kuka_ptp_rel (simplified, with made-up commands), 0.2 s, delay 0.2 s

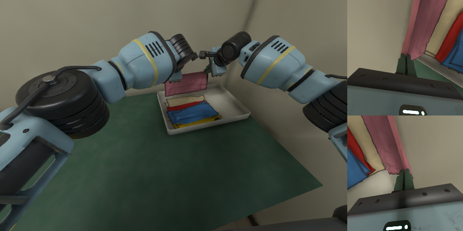R joints 120 31 -76 66 65 -60 -63, 786 -228 183, 69 13 -71, 70 11 70, 2. L joints 128 -11 -93 39 58 -72 -24, 752 -35 179, 68 12 -73, -72 -13 -69, 2. Torso joints 345. Base. Head -5 45. Camera 216 -7 448, 70 -6 -71, -9 -100 0

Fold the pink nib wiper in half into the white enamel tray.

R: PTP_REL {A1 -0.07, A2 0.60, A3 -1.78, A4 0.58, A5 0.30, A6 1.56, A7 0.87}
R: GRIP(0.0)
L: PTP_REL {A1 -0.89, A2 -0.02, A3 -0.43, A4 0.34, A5 -0.73, A6 0.49, A7 0.87}
L: GRIP(1.8)
SET_torso({t1 -1.0})
